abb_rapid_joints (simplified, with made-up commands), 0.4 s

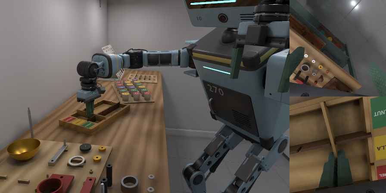R joints 116 35 -88 67 -92 87 -97, 637 -279 38, -1 2 -100, 78 63 0, 3. L joints 18 127 42 114 132 -94 44, 385 311 327, 0 0 -100, 0 100 0, 110. Torso joints 340. Base. Camera 813 594 421, -44 -84 -31, -89 45 5
T_ROB_R: MoveAbsJ [116.2,35.3,-88.5,67.3,-92.3,86.8,-97.1], v10, fine, tool0;
T_ROB_R: g_MoveTo 2.8;
T_ROB_L: MoveAbsJ [17.6,126.9,41.6,114.3,132.0,-93.7,43.9], v10, fine, tool0;
T_ROB_L: g_MoveTo 110.0;
Set_torso [340.1];
Set_base [0.0,0.0,0.0];

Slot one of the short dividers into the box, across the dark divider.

T_ROB_R: MoveAbsJ [116.3,35.3,-90.5,67.9,-92.4,85.1,-96.3], v20, fine, tool0;
T_ROB_R: g_MoveTo 0.0;
T_ROB_L: MoveAbsJ [17.3,126.8,41.5,114.4,131.8,-93.5,44.0], v10, fine, tool0;
Set_torso [341.7];
